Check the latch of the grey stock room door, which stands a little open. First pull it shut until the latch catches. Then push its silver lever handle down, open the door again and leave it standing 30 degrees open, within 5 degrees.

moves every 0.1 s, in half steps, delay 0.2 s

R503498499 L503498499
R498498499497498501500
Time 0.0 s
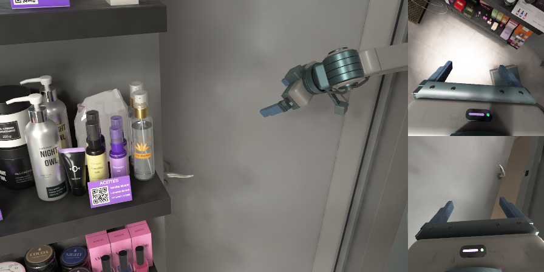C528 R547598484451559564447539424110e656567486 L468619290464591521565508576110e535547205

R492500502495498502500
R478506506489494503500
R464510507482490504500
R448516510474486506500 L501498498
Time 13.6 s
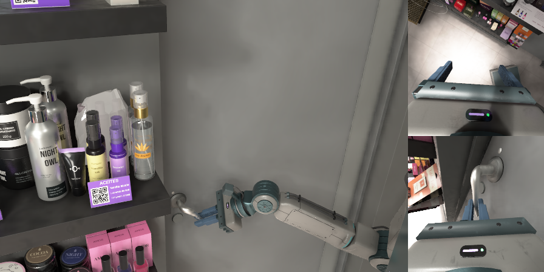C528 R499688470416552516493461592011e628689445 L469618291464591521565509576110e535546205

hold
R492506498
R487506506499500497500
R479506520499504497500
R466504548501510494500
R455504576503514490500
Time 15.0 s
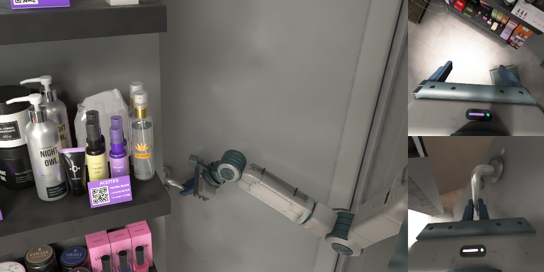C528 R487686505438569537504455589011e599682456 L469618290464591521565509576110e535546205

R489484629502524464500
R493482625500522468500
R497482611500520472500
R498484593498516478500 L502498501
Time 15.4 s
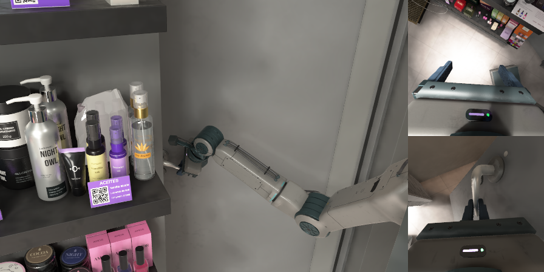C528 R484682531464581547507452587011e574667464 L469619290464591521565508576110e535547205

R499488566500512488500
R501494542500508496500
R501496519
R502496505
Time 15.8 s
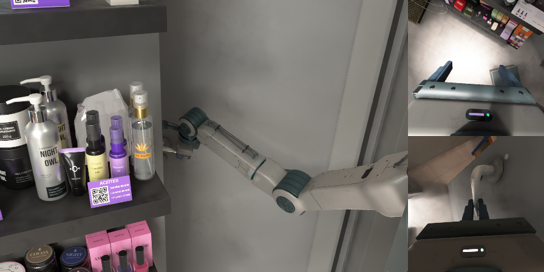C528 R483680546479584549510452587011e565658467 L468619291464591521565508576110e535547205

hold
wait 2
R501496498501500498525
R501494498
R502490497
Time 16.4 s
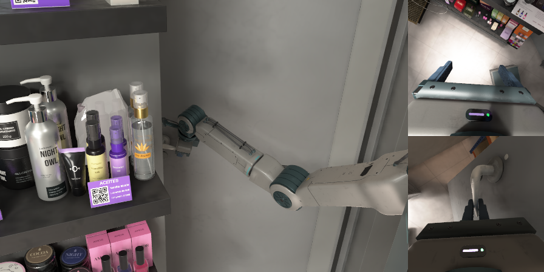C528 R483680549480584549511452587011e564656468 L468618290464591521565508576110e536548204

R504486493
R508478486
R512464479
R516442468
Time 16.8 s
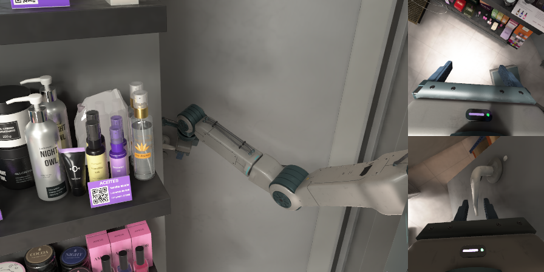C528 R483678548480584550511451587036e564656468 L468619290464591521565508576110e536547204

R519426458
R521414450
R523410447
R521416450
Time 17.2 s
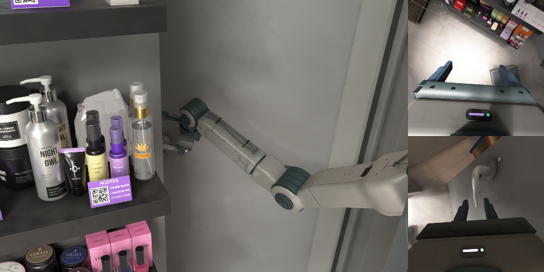C528 R485670543480584550511451587036e565657468 L468619291464591521565508576110e536547204

R519428458
R515448469
R511466481
hold
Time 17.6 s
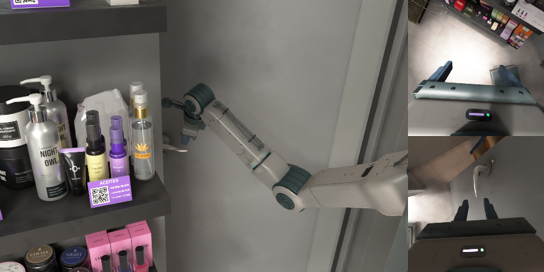C528 R489655535480584550511451587036e566657468 L468619290464591521565508576110e535547204

R504492498
hold
hold
hold
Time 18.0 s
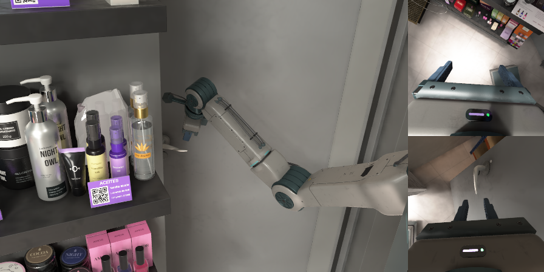C528 R490651532480584550511451587036e565656468 L468619290464591521565508576110e535547204

hold
hold
hold
hold
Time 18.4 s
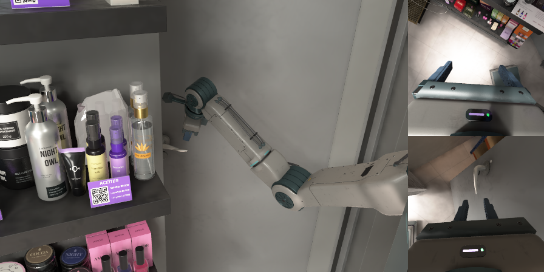C528 R490651532480584550511451587036e565656468 L468619290464591521565508576110e535547204

hold
hold
hold
hold
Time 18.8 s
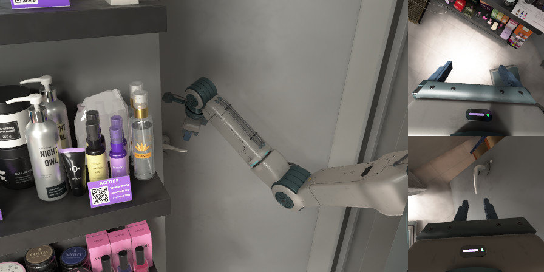C528 R490651532480584550511451587036e565656468 L468619290464591521565508576110e535547204

done
